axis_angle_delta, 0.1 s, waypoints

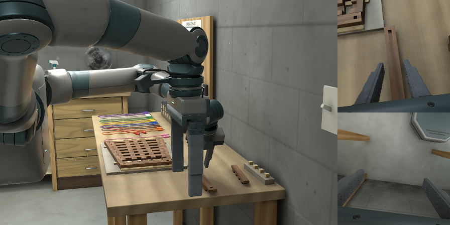R 429 -424 263, 0 0 -100, 0 100 0, 128. L 652 247 58, 0 50 -87, 100 1 0, 42. Base. Camera 235 -1193 550, 20 96 -19, 98 -21 -1

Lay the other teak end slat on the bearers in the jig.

right position: 0.0 0.0 0.0; rotation: -0.72 -0.70 0.01 0.1
left position: -0.1 0.0 -1.3; rotation: 0.32 0.81 -0.49 0.4
base: 0.0 0.0 0.0
